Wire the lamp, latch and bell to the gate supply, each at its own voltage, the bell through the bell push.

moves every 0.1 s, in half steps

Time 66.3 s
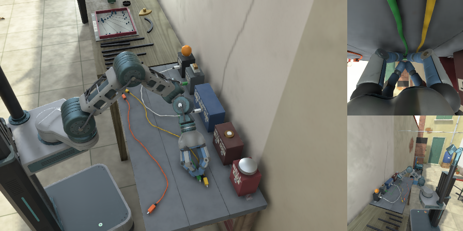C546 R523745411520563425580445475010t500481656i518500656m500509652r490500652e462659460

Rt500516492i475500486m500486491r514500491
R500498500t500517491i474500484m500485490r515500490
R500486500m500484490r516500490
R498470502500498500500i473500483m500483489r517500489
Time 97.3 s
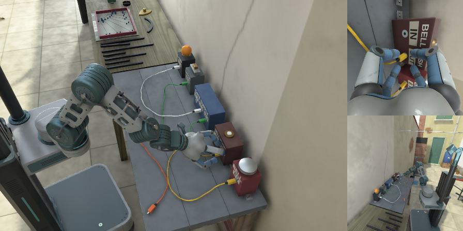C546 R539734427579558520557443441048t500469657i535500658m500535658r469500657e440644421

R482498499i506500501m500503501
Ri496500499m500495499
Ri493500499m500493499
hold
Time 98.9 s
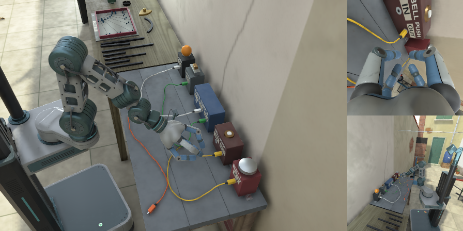C546 R520723420576559475517444419036t500472658i527500657m500527657r473500657e421633442

R477492487498540500500
R477494487500542500500
R477494485500542502500
R479494485500540502500
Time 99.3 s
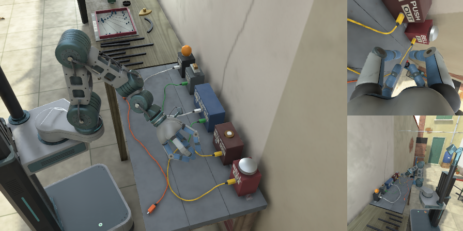C546 R516722417567560457497444417036t500472658i527500657m500528658r473500657e422633452

R479494483500540502500
R479496483500540502500
R479496485498540500500
R479496483498540500500
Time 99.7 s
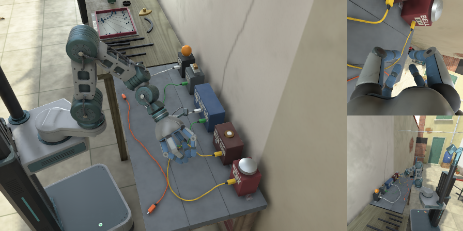C546 R510721412550560438472444422036t500472658i527500657m500527658r473500657e428634460

R479496483500540502500
R479498483500540502500
R481498483500540500500
R481498481500540500500
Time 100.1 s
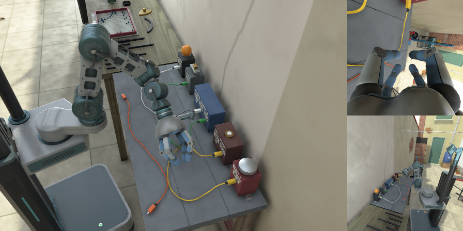C546 R505720408530561427451444433036t500472658i527500657m500527658r473500657e436636465

R479498481500538500500
R479498481500538500500
R481498481500538500500
R481500479500540502500
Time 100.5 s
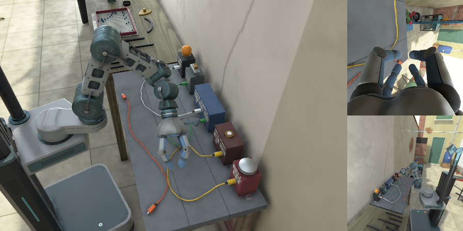C546 R500720404509561422434444449036t500472658i527500657m500527658r473500657e444639467

R481500479502540502500
R481500479502538500500
R481500479500538500500
R481500479500538500500
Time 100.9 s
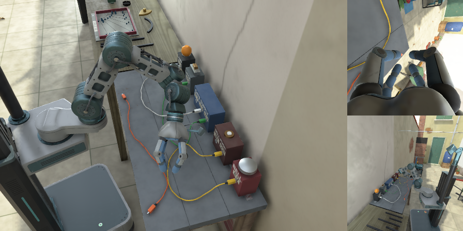C546 R496720399486562423423445469036t500472658i527500657m500527658r473500657e454644466

R481502479500538500500
R479502475500538500500
R479504473500538500500
R477506471500538500500
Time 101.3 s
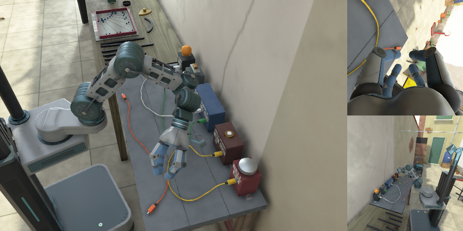C546 R491720394466563430417445491036t500472658i527500657m500527658r473500657e463651461

R475508471500532500500e537542478
R475512473500522500500e521530487
R479514479500512500500
R489510486
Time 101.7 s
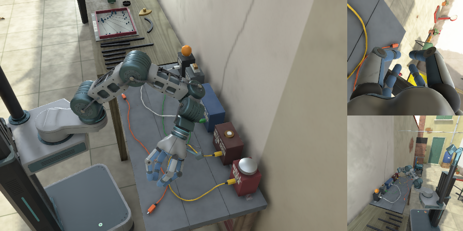C546 R486723390456563436416445503036t500472658i527500657m500527658r473500657e468657458

hold
R500500500
hold
hold
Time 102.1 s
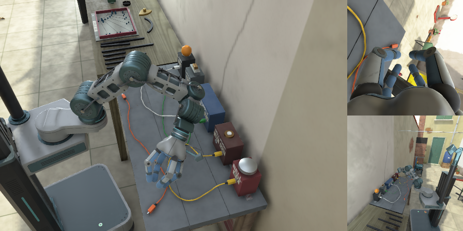C546 R486723389456563436417445503036t500472658i527500657m500527658r473500657e468657457

R496512488498502502500
R489528472496502502500
R482550457494504504500
R480566453492506506500
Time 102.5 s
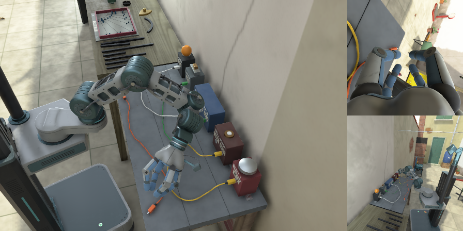C546 R483729384454561435418444506036t500472658i527500657m500527658r473500657e470660454

R484568461492504504500
R489560474496502502500
R492542488
R496528496t500506500i495500500m500494500r506500500
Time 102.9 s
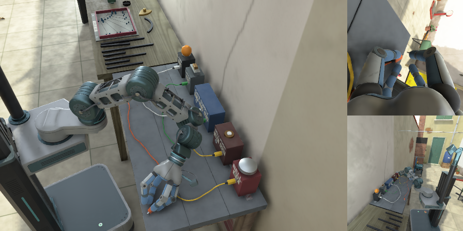C546 R481742378450557435419442510036t500472658i527500657m500527658r473500657e474667449

R500520498t500504499i497500499m500496499r504500499
R500514500t500512495i483500492m500482492r518500492
R500510500t500505500i496500500m500495500r505500500
Rt500497501r497500501
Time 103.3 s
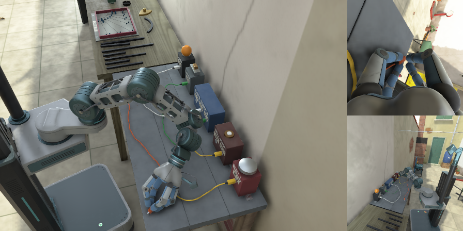C546 R481744378451557434419442510018t500480657i517500655m500516655r480500656e474669449

Ri503500504m500502504r496500502
Ri499500502m500499502
Rt500499501i498500500m500499500r499500500
Rt500510496i484500491m500483490r516500492
Rt500520489i470500479m500469478r531500481
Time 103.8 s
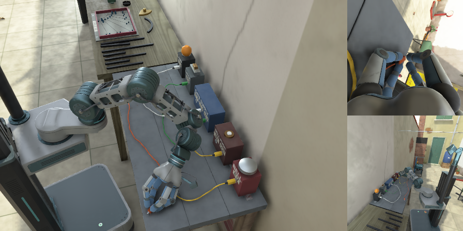C546 R481744378451557434419442510016t500480656i515500656m500514656r480500656e474668449

Rt500525484i466500473m500465472r538500473
Rt500519489i478500484m500478483r530500480
R500492500t500513494i486500491m500486491r522500488
R500478500t500508497i492500496m500492496r515500493
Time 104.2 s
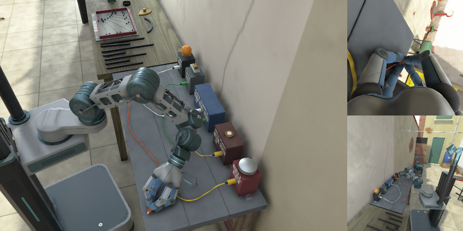C546 R481744378451557435419442510007t500481655i510500652m500508652r482500655e474668449

R502460504500494500500r515500492
R504444508500486500500t500509496
R507440516500476500500
R511446524500468500500
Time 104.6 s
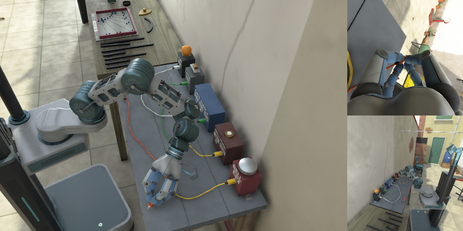C546 R481736378455557431419442504009t500480656i511500653m500509653r481500656e469660453

R513458529500464500500
R515470531500462500500
R515480533500460500500
R515484535500460500500
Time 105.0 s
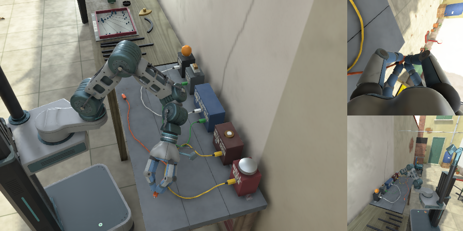C546 R485727385478557421421442480009t500480656i511500653m500509653r481500656e458648462

R516488537500462500500t500511494i489500493m500489493r518500490
R517490535500462500500t500509495i491500494m500491494r516500491
R517492535500462500500
R517492535502462500500t500511495i489500493m500489493r518500490
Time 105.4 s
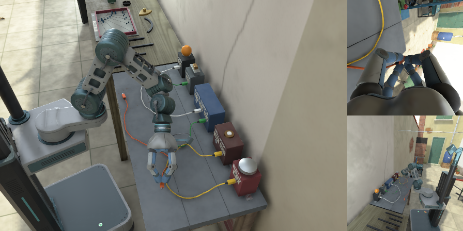C546 R489725393501557418430442459009t500480655i511500653m500508653r481500656e448641468

R517494535502462500500t500509496i491500495m500491495r515500492
R517496535500462500500t500512494i487500492m500487492r520500489
R517496535500462500500t500509496i491500495m500491495r515500492
R517496535500462500500
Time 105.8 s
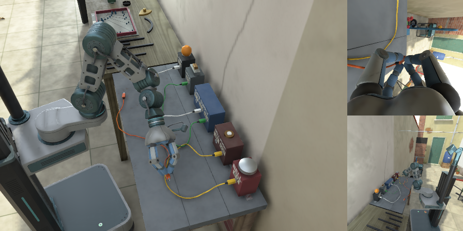C546 R494724400524557421444442441009t500480655i511500653m500508653r481500656e437637471

R517498535502460500500t500512494i487500492m500488492r519500489
R517500535502460500500i488500493r518499490
R517500533500462500500i487500492r519499489e454490504
R519500533500462500500t500515492i483500489m500484489r523499486e459494516
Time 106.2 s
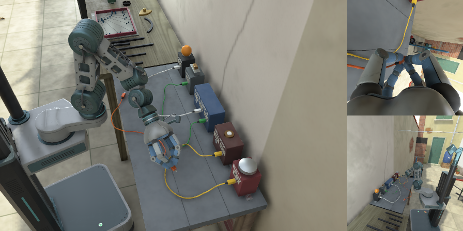C546 R498724408545557431463442427009t500480655i511500653m500508652r482500655e427634471

R519500535502462500500t500518491i479500486m500480486r527499483e461494524
R517500535502460500500t500520489i476500483m500477483r531499480e465496523
R519500533500460500500t500522486i473500479m500474479r534499476e473498517
R519500533500460500500t500523486i472500478m500473478r535499474e482500507
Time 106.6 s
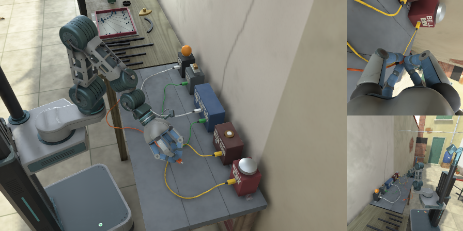C546 R503724416562558447485442420007t500481655i510500652m500507652r482500655e421633475

R519502533502462500500e490500496
R521502531502460500500r535499474e500500488
R521504531500460500500e507502478
R521504531500460500500e513502469
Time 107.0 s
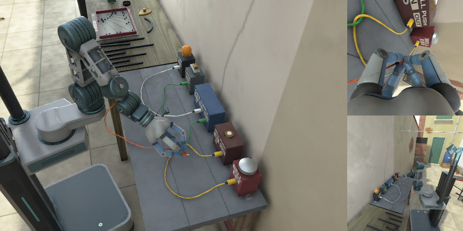C546 R507724422573558463505442419006t500481655i510500652m500507652r482500655e420634474

R521508531502460500500e519504463
R523508531502460500500e522508459
R525508531500460500500e524512455
R525510529500460500500e526514453
